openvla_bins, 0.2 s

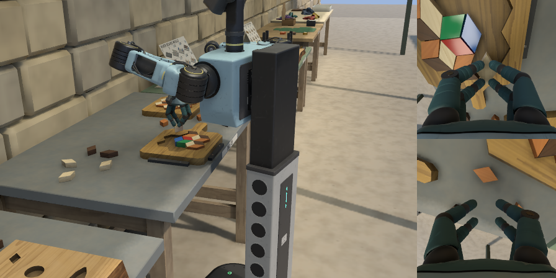R 18 -203 2129, 1 94 35, -10 -34 93, 30, tips 19 -23 131, 19 23 131, -19 24 131, -19 -24 131. L -122 -68 1854, 0 94 35, -91 -14 39, 6, tips 19 12 130, 19 -11 130, -19 -10 130, -19 11 130. Base. Camera 672, -1 -94 -35

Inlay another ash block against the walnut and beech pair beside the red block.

128 128 128 128 128 128 69 128 128 128 128 128 128 128 128 128 128 128 128 136 130 130 127 118 124 0 128 128 128 128 128 128 128 128 128 128 128 128 128 128 128
